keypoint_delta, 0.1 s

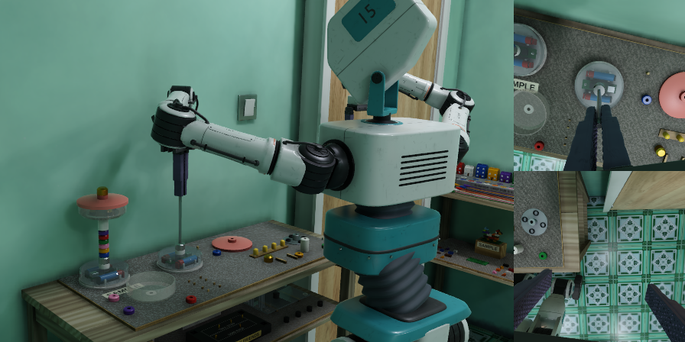R 358 305 1844, 0 100 0, 81 0 59, 128. L -198 395 1527, 0 100 0, 40 0 92, 7. Base. Camera 621, 1 21 98, 100 -3 0

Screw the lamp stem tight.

R499500500 L500502500522500528478500472 B500500500
